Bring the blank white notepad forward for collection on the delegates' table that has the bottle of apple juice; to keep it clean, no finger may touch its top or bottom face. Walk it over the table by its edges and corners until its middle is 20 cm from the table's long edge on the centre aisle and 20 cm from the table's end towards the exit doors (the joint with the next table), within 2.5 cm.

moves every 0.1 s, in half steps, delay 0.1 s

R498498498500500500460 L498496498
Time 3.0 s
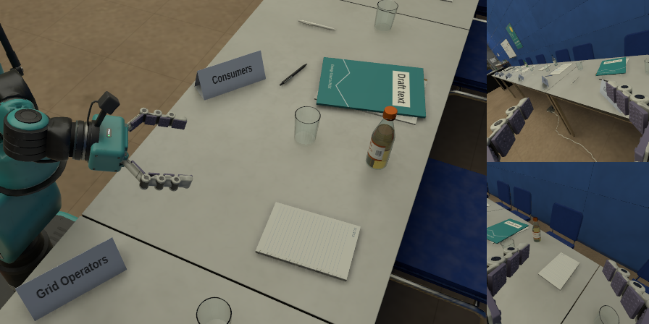C548 R472658395593533517515508401116e360581450 L394664566593514533531514406116e307581491

R508504498496500503460
R524514499493502508460
R549530498487504517460
R571544495481506525460 L500498498
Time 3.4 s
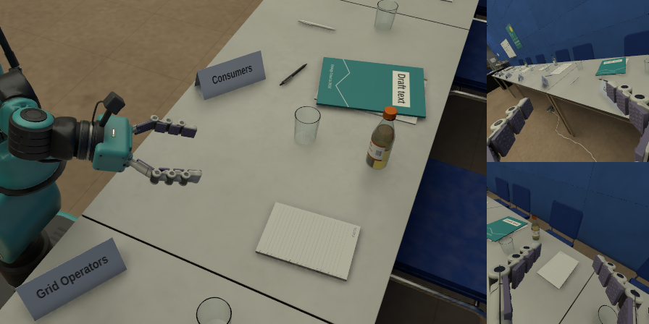C548 R476660395592537515513506401071e360580447 L394664566593514533531514406116e306581491

R589556496476506530460
R601564495472506532460
R607570496471508535464
R609574495469508537500
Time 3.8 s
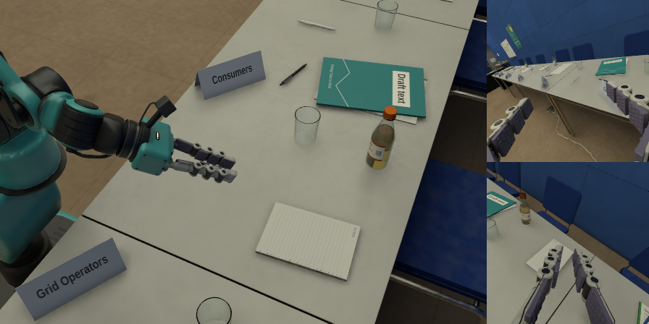C548 R492671394584554505510494401008e369577435 L394664566593514533531514406116e307581491

R609576495469508537500
R611578495469508537500
R609582495469508537500
R607584496469508537500
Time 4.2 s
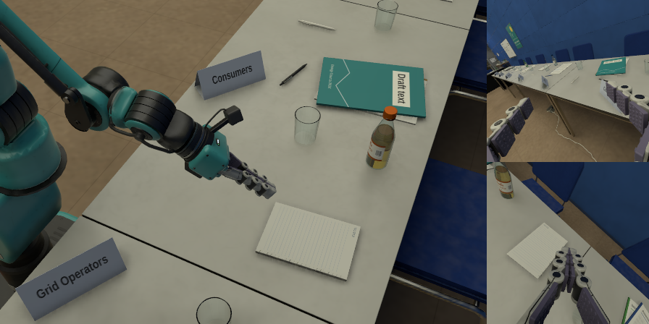C548 R511685394570571491509479403000e391579426 L394664566593514533531514406116e306581491

R605586496471508535500
R604586497471508535500
R602586497473508534500
R600584497473508534500
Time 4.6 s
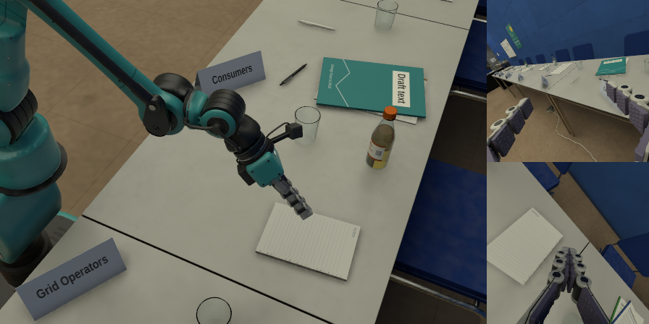C548 R529700393553581475511465407000e416587423 L394664566593514533531514406116e306581491

R598586498472508532500
R595588496472508532500
R593592497472508532500
R593596497474506532500
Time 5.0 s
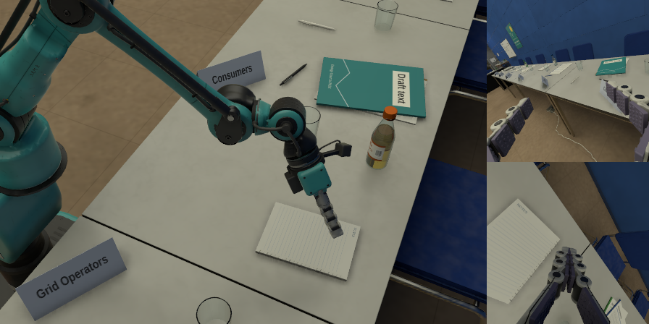C548 R545715392535585460515453413000e439604425 L394664566593514533531514406116e306581491

R587592498476506530500
R579586498479506525500
R563570499482504520500
R547552498485502515500
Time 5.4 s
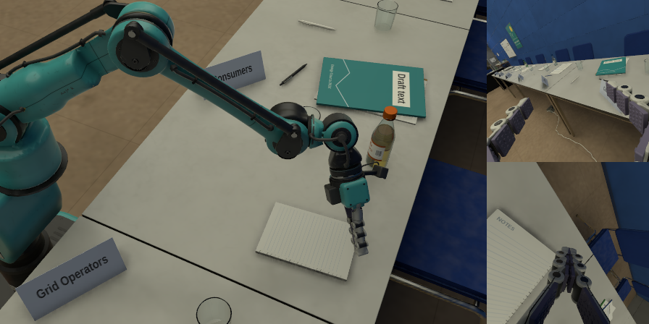C548 R560731391520583448520445419000e456628428 L394664566593514533531514406116e306581491

R528532498490502510500
R512514499
hold
hold
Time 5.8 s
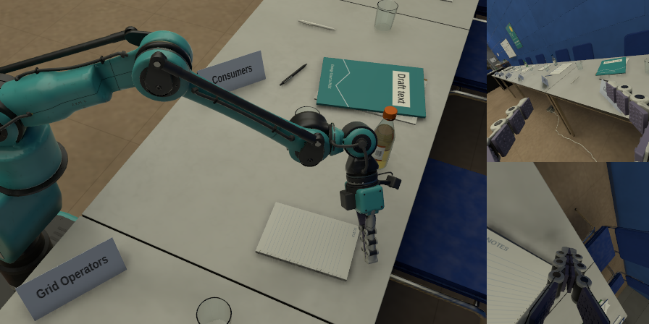C548 R563735391515582445522442421000e459638429 L394664566593514533531514406116e306581491

hold
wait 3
R498494498
R498492498
hold
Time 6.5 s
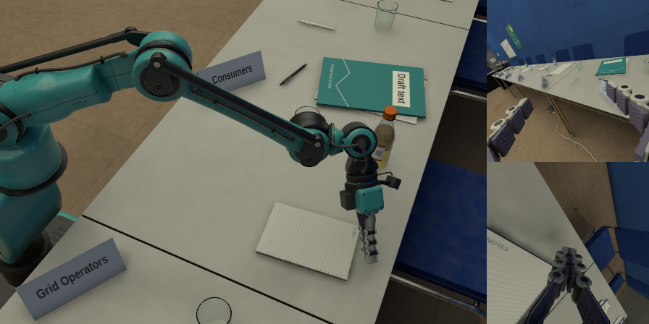C548 R563735391515582445522442421000e459638429 L394664566593514533531514406116e306581491

hold
R498494498
hold
hold
R494518499
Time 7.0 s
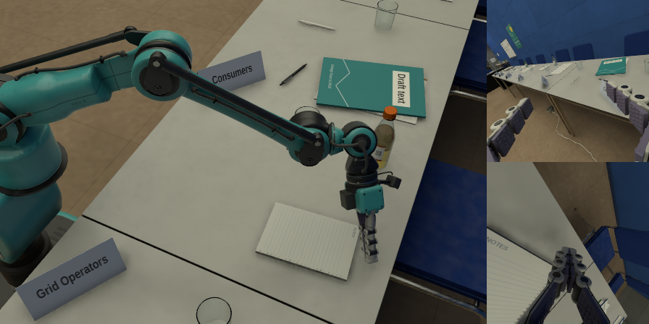C548 R563735391515582445522443421000e459637429 L394664566593514533531514406116e306581491

R490538500
R484544503
R481534506
R475518509
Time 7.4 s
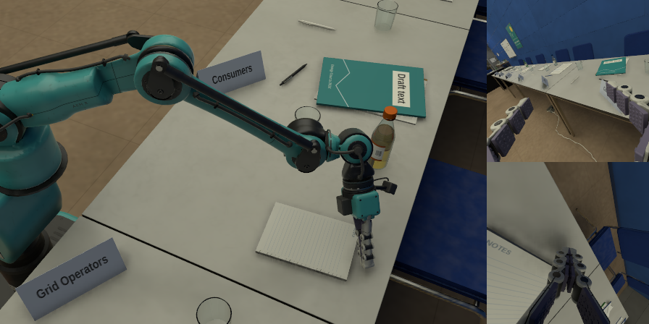C548 R562741392516582445522442421000e460640429 L394664566593514533531514406116e306581491

R470506512502498502500
R463500520
R459498527504498501500
R451496537504496501500
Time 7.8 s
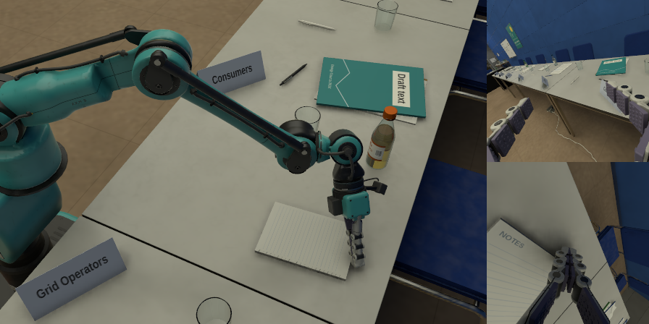C548 R556743395516582446523443421000e459636430 L394664566593514533531514406116e306581491

R444496543504496501500
R437496548505496503500
R434494547507496503500
R434496547507496503500
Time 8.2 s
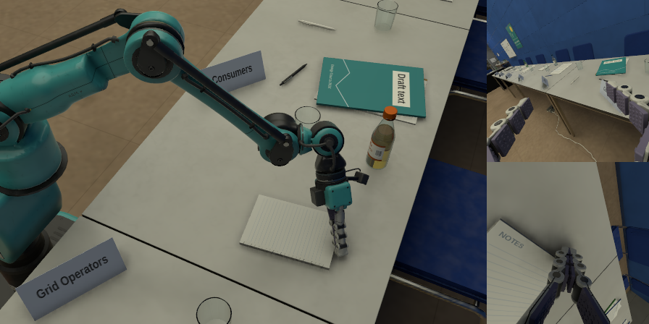C548 R547743402517584448526446420000e456628433 L394664566593514533531514406116e306581491

R434496547507494503500
R434496547
R432496547502496502500
R432496547502496502500
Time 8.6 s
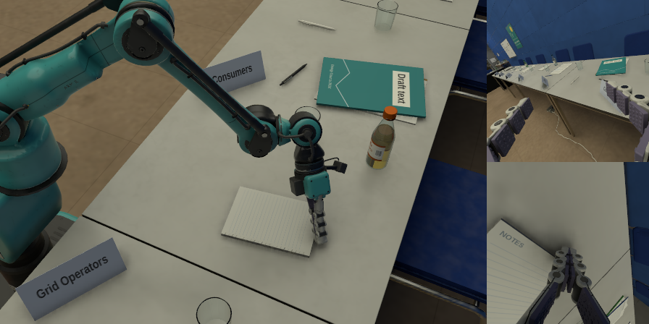C548 R536743410518585451528448420000e452621436 L394664566593514533531514406116e306581491

R434496545502496502500
R439496539500496502500
R446496534500496502500
R458496525
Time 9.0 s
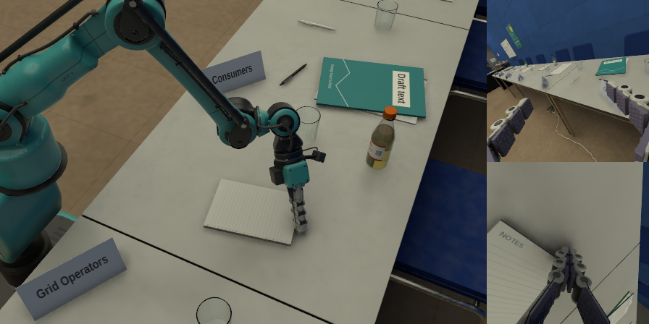C548 R526743418519586452531448420000e449617440 L394664566593514533531514406116e306581491

R469496519500498500500
R482496510
hold
hold
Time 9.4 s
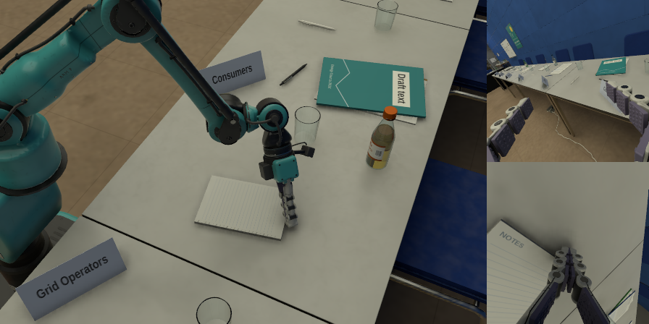C548 R523743420519585452532448421000e447615441 L394664566593514533531514406116e306581491

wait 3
R491496504502498502500
R480498512504498501500
R466498522507496503500
R451496531509494502500
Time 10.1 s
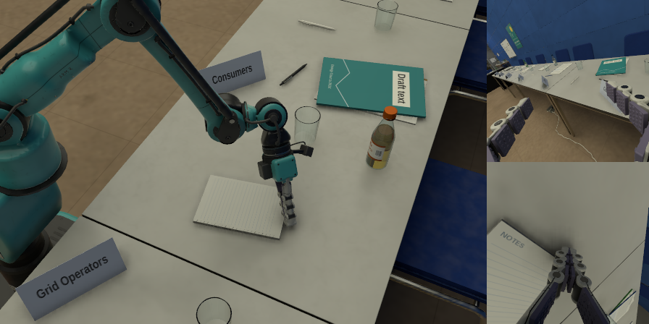C548 R521743421519586453533450420000e446614442 L394664566593514533531514406116e306581491

R439496539509492504500
R432496545511490506500
R428496548511490506500
R427496550511488506500
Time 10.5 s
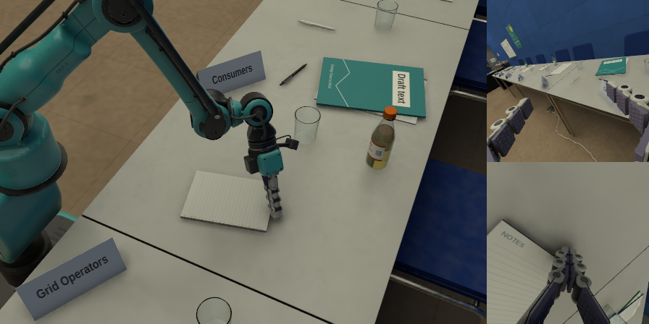C548 R512743428519589459538455419000e443609444 L394664566593514533531514406116e306581491

R425496551511488506500
R426496548511488506500
R431496543511488506500
R440496537509490506500
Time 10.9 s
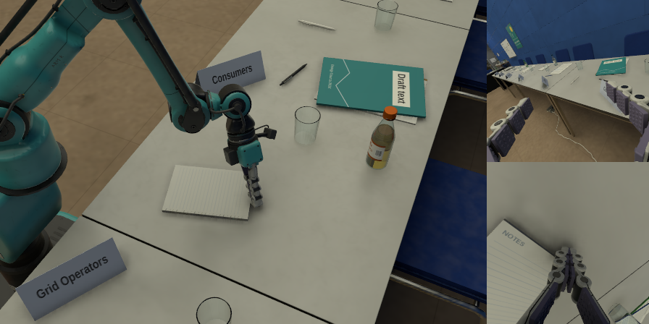C548 R500743437519592466544461419000e438605447 L394664566593514533531514406116e306581491

R453496530508492507500
R466496522505494505500
R480498512
hold
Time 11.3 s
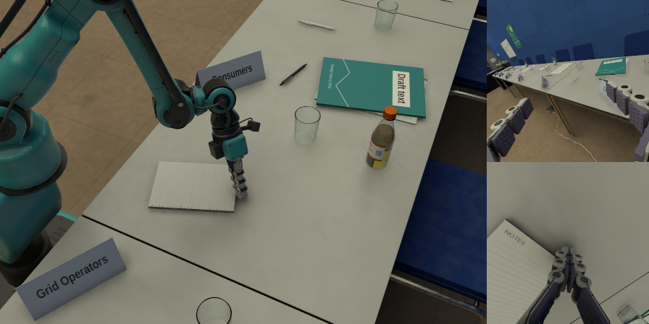C548 R492743442518594470549465420000e436603448 L394664566593514533531514406116e306581491

R494496501
hold
hold
hold
R502492500
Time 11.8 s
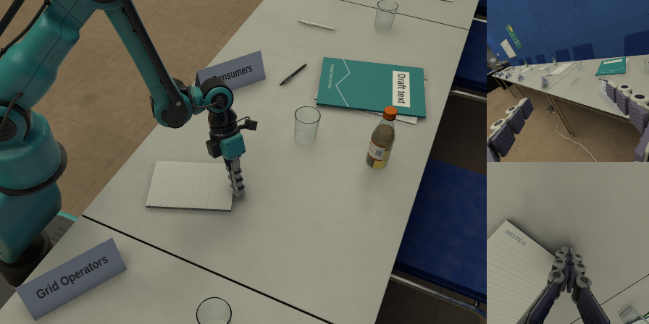C548 R492743442518594471550466420000e436603448 L394664566593514533531514406116e306581491

R506486499
R508474498
R508460498
R501446504
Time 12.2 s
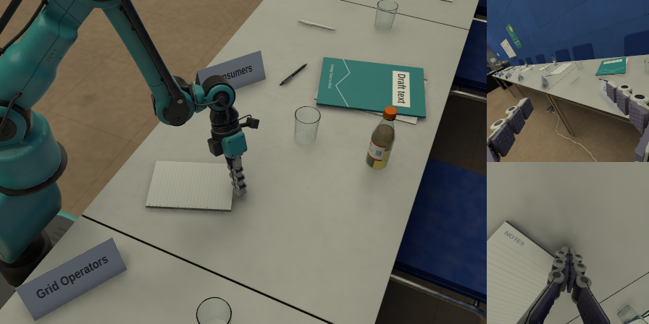C548 R493740442518594471550466420000e434601447 L394664566593514533531514406116e306581491

R492434512500500498540
R486420521500500498540
R481412525500500498540
R481412525500500500540
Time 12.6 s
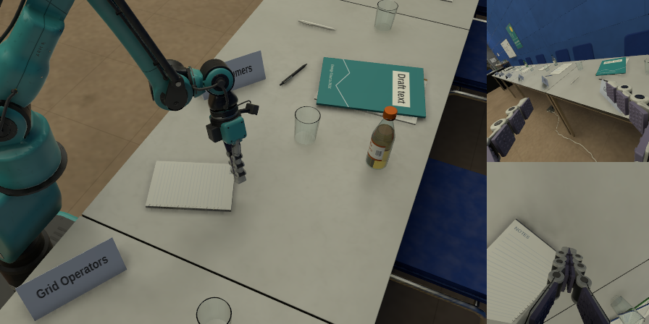C548 R492728445518594471549466420012e424593446 L394664566593514533531514406116e306581491

R482420522500500500540
R487436517502500500540
R490452512502500500540
R493470506500498500540
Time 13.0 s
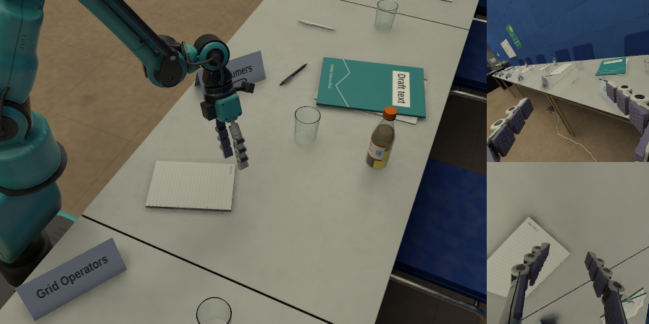C548 R489717448518594471550466420087e413587444 L394664566593514533531514406116e306581491

R496484503500498498529
hold
R498496500
R498496500500500500500
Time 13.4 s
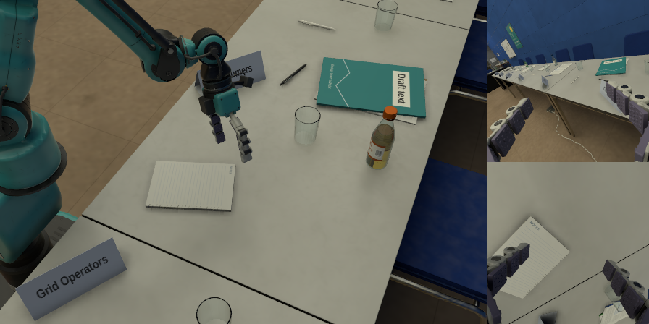C548 R489715449518594471550466420116e412586444 L394664566593514533531514406116e306581491

hold
R498496498
hold
hold
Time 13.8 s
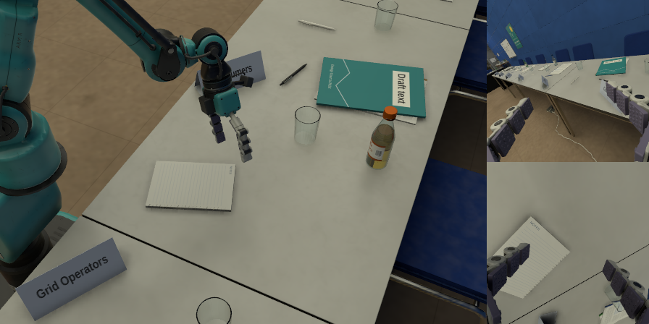C548 R489715449518594471550466420116e412586444 L394664566593514533531514406116e306581491

hold
hold
hold
hold
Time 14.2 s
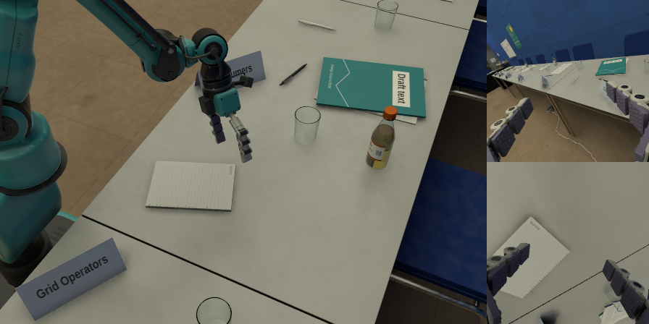C548 R489715449518594471550466420116e412586444 L394664566593514533531514406116e306581491

done
